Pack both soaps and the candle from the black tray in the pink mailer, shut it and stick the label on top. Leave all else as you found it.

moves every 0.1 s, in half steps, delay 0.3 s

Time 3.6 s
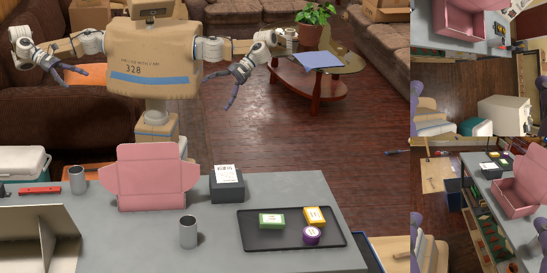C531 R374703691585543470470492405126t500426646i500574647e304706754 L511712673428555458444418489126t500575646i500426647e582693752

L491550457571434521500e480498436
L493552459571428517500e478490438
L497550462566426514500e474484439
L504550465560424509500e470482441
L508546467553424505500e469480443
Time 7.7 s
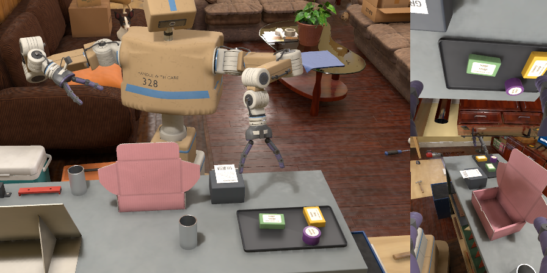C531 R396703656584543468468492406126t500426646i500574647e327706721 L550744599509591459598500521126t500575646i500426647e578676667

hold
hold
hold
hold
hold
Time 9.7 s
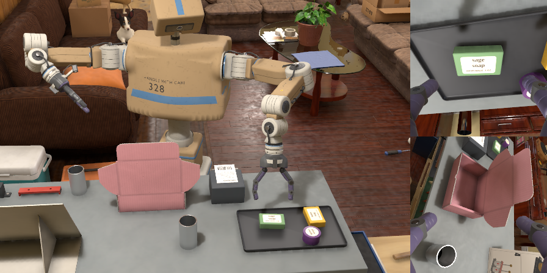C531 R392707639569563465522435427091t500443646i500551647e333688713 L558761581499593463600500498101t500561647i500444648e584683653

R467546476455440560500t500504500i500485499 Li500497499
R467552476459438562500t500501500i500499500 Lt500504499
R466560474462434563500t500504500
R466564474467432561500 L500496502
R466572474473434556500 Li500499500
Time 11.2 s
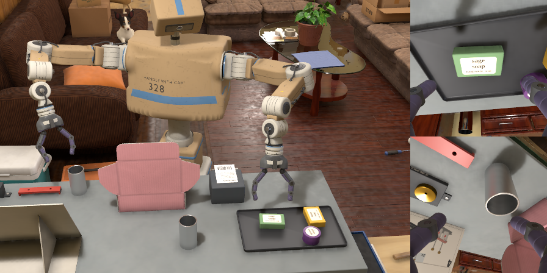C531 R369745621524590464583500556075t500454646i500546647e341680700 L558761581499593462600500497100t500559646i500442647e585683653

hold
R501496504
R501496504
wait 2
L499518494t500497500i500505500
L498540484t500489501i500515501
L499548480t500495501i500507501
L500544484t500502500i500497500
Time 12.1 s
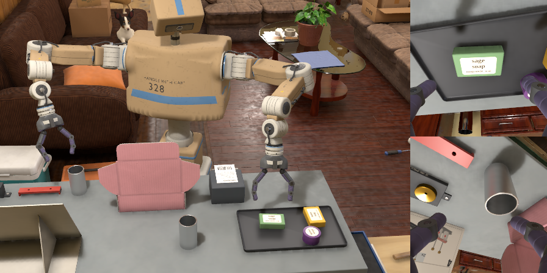C531 R369745622524590464583500556075t500454646i500546647e340680701 L558762581499593462600500497100t500559646i500442647e585683653

L498540486t500505499
L498534488
L499528492
L501522494
L501510496
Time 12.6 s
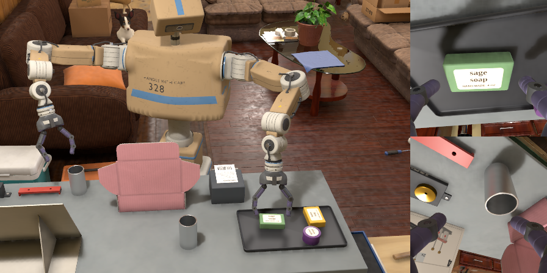C531 R369745622524590464583500556075t500454646i500546647e340680701 L558775576499593463600500497094t500556646i500445647e580690649

hold
hold
hold
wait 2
L501496504
hold
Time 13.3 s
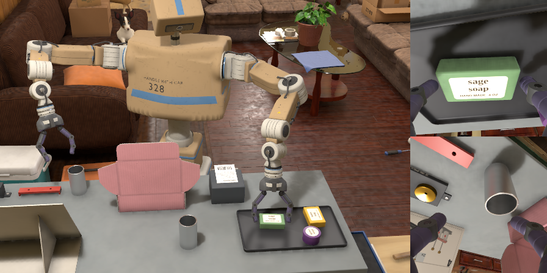C531 R369745622524590464583500556075t500454646i500546647e340680701 L558779574499593462600500497095t500556646i500444647e579693647

L500496502
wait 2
Lt500492500i500505500
Li500510500
hold
Lt500499500i500504500
Lt500498500i500508500
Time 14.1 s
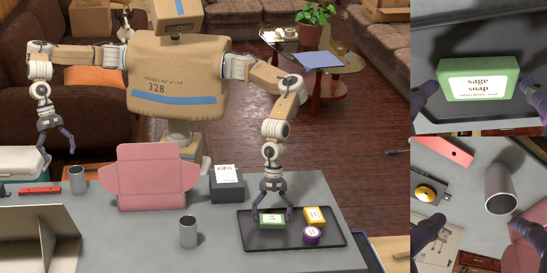C531 R369745622524590464583500556075t500454646i500546647e340680701 L558779574499593462600500497089t500552646i500447647e579693647

Lt500483500i500528497
Lt500470496i500546489
Lt500466494i500548486
L501492504t500464492i500549485
L501464508t500468494i500545488
L500432514t500473496i500540491
L493412521t500477497i500535493
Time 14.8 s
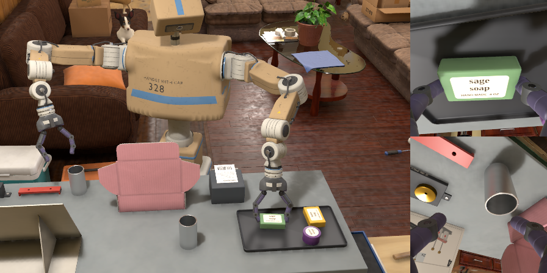C531 R369745622524590464583500556075t500454646i500546647e340680701 L558779574499593462600500497078t500549646i500454647e579693647

L480408531502504500500t500480498i500530495e506454513
L452428548502510500500t500481499i500527496e503460512
L425452564500516500500t500483499i500525497e499472506
R500498502 L408474572500518500500i500524497e494482501
L399488577502520502500t500483499e481484490
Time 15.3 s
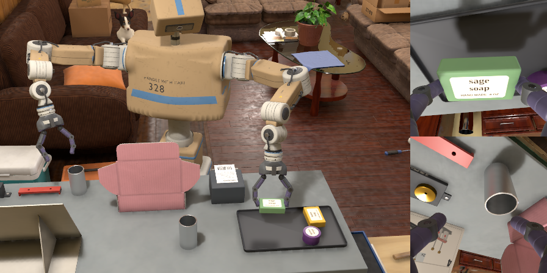C531 R369745622524590464583500556075t500454646i500546647e340680701 L556762578498593462600500496079t500549646i500454647e582684651

L395496578502522502500e472486483
L395496578502522500500e461488477
L394496572502522500500e448484472
L387496565502524502500e431482468
L380496554502524502500e417484464
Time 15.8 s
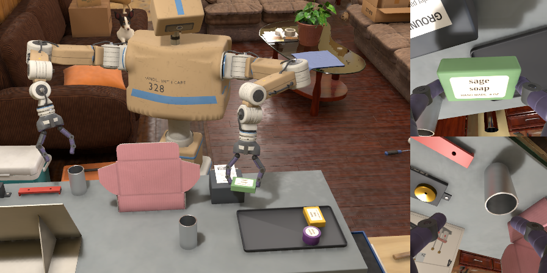C531 R369745622524590464583500556075t500454646i500546647e341680701 L531756597492592463598500479079t500549646i500454647e580678651

L378496538502524502500e405490466
L376496522500524500500e397494471
L378498509500522500500e397496479
L375496500500522502500
L378496493500522502500
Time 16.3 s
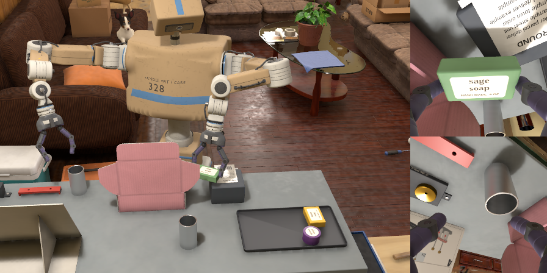C531 R369745622524590464583500556075t500454646i500546647e341680700 L500755612484593466591500458079t500549646i500454647e560674643

L402496494500518502500
L429496497498512502500
L467496498498506502500
L492496499
hold
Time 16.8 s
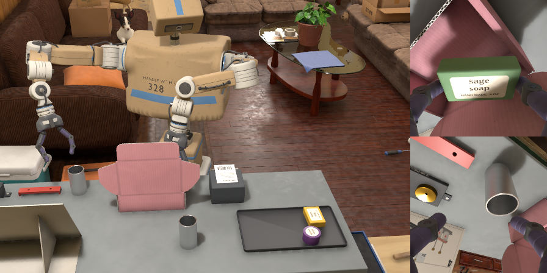C531 R369745622524590464583500556075t500454646i500546647e341680701 L467755611479593471581500441079t500549646i500454647e533674640

hold
hold
hold
L504498501
L506498501
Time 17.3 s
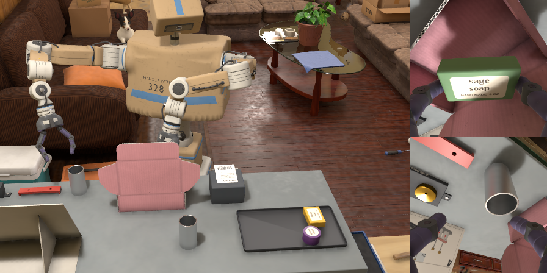C531 R369745622524590464583500556075t500454646i500546647e341680701 L462755611477593471579500439079t500549646i500454647e529675640

hold
hold
hold
L502524502
L500552500
L500568498
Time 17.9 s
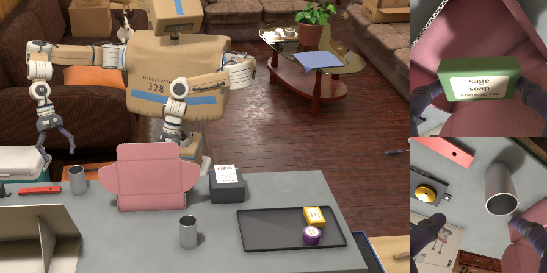C531 R369745622524590464583500556075t500454646i500546647e340680701 L462755611477593471579500439079t500549646i500454647e529675640

L500572498e485546492
L500562500e487536496
L500542502
L502528502
L502520502
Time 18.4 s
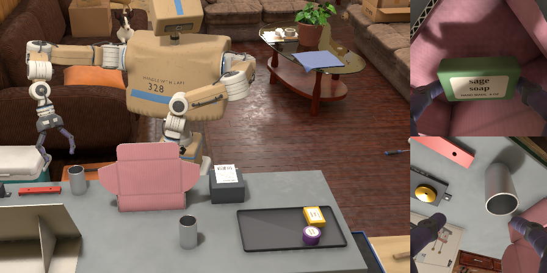C531 R369745622524590464583500556075t500454646i500546647e341680701 L462772610477593471579500439079t500549646i500454647e527684638

L502510502
hold
hold
hold
Lt500491500i500513499
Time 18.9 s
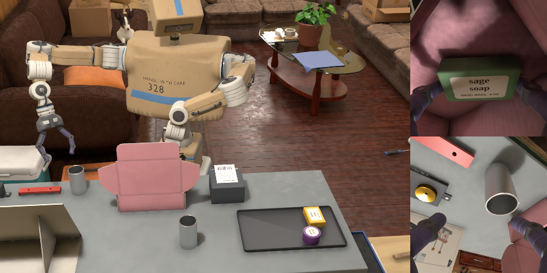C531 R369745622524590464583500556075t500454646i500546647e341680701 L461778610477593471579500439079t500549646i500454647e526689637

L502498502t500501500i500500501
Lt500502500i500498500
L502496502t500504500i500496500
L502490502t500507500i500492500
L504484503i500493500
L504460503t500503500
L509432505
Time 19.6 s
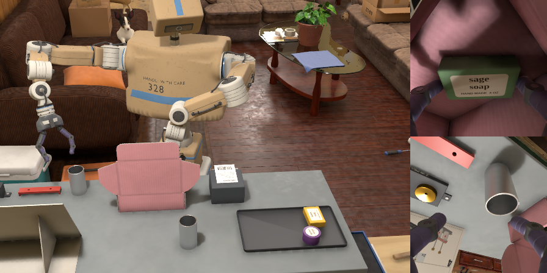C531 R369745622524590464583500556075t500454646i500546647e341680701 L461778610477593470579500439086t500553646i500450647e526689637

L521412505500498500500t500499500
L537408505500494500500
L575434501500488500500
L608472496502484500500e583480504
L624490494502480500500e596488508
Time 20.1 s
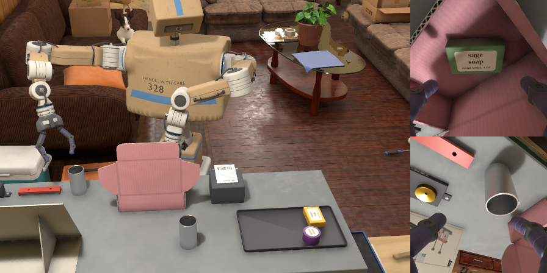C531 R369745622524590464583500556075t500454646i500546647e341680701 L464762610477593470580500440096t500557646i500444647e530681638

L628494494502478498500
L626496492500480498500
L626498490500480500500
L625500486502480500500
L625502482502478498500e583512538
